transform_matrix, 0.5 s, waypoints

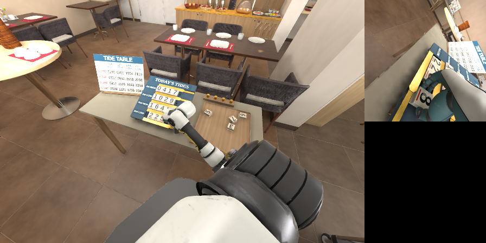R 471 -323 62, 16 -29 -94, 86 51 -1, 34, tips 14 22 124, 24 71 125, 7 71 125, -10 42 56, -22 41 51. Base. Head -40 50. Camera 63 -54 674, 47 -41 -78, -64 -77 2
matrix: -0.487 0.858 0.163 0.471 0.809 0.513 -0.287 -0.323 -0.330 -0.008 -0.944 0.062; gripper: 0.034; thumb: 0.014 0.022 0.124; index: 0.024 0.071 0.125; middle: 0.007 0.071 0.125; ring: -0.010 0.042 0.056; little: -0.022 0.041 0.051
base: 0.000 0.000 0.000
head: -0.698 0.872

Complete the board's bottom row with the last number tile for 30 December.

matrix: -0.488 0.858 0.163 0.491 0.807 0.514 -0.289 -0.311 -0.332 -0.009 -0.943 0.062; gripper: 0.020; thumb: 0.017 0.044 0.118; index: 0.023 0.063 0.123; middle: 0.006 0.059 0.121; little: -0.021 0.041 0.052
head: -0.695 0.870
